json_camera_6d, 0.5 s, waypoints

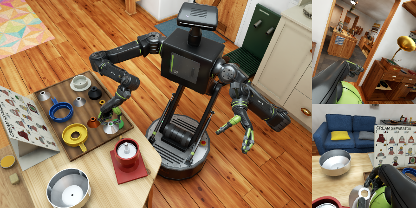R -210 98 1195, 3 94 34, -99 7 -10, 13, tips 18 27 107, 18 66 108, 7 44 65, -10 42 57, -21 41 52. L 284 137 979, -64 75 -13, -65 -45 61, 96, tips 15 12 123, 21 -106 124, 4 -106 125, -13 -107 122, -28 -104 102. Base. Camera 1965, 3 -65 -76
{"right": {"position": [-0.210, 0.098, 1.195], "rotation": [0.118, 0.333, -0.936, -0.993, 0.066, -0.101], "gripper": 0.013, "thumb": [0.018, 0.027, 0.107], "index": [0.018, 0.066, 0.108], "middle": [0.007, 0.044, 0.065], "ring": [-0.010, 0.042, 0.057], "little": [-0.021, 0.041, 0.052]}, "left": {"position": [0.284, 0.137, 0.979], "rotation": [-0.405, -0.480, -0.778, -0.649, -0.448, 0.614], "gripper": 0.096, "thumb": [0.015, 0.012, 0.123], "index": [0.021, -0.106, 0.124], "middle": [0.004, -0.106, 0.125], "ring": [-0.013, -0.107, 0.122], "little": [-0.028, -0.104, 0.102]}, "base": [0.000, 0.000, 0.000]}

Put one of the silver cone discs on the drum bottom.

{"right": {"position": [-0.140, 0.165, 1.153], "rotation": [0.210, 0.320, -0.924, -0.974, 0.152, -0.168], "gripper": 0.000, "thumb": [0.018, 0.031, 0.105], "index": [0.019, 0.059, 0.105], "middle": [0.007, 0.044, 0.064], "ring": [-0.010, 0.042, 0.057], "little": [-0.021, 0.041, 0.052]}, "left": {"position": [0.284, 0.137, 0.978], "rotation": [-0.405, -0.481, -0.778, -0.649, -0.448, 0.615], "gripper": 0.096, "thumb": [0.015, 0.012, 0.123], "index": [0.021, -0.106, 0.124], "middle": [0.004, -0.106, 0.125], "ring": [-0.013, -0.107, 0.122], "little": [-0.028, -0.104, 0.102]}, "base": [0.000, 0.000, 0.000]}
